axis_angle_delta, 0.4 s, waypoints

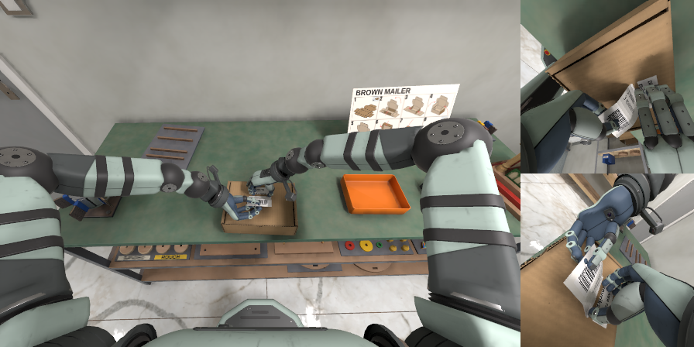R 492 -2 887, -1 1 -100, 22 98 1, 40, tips 11 12 104, 17 65 105, 4 64 105, -10 66 102. L 437 11 911, 24 -95 -19, 41 -8 91, 0, tips 13 -33 104, 18 -41 105, 3 -40 104, -11 -38 103. Base. Head 0 52. Camera 128 1 1465, 61 0 -79, 0 -100 0

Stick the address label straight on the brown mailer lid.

right position: -0.1 -0.2 -0.9; rotation: -0.22 0.90 -0.37 0.5; gripper: 3.9; thumb: 0.5 0.4 0.0; index: 0.1 0.0 0.0; middle: -0.1 0.4 0.2; ring: 0.0 0.0 0.0
left position: 0.0 -0.1 0.2; thumb: 0.0 0.1 0.0; index: 0.0 -0.1 0.0; middle: -0.1 -0.1 0.0; ring: 0.0 0.0 0.0
base: 0.0 0.0 0.0
head: 0.0 -0.1
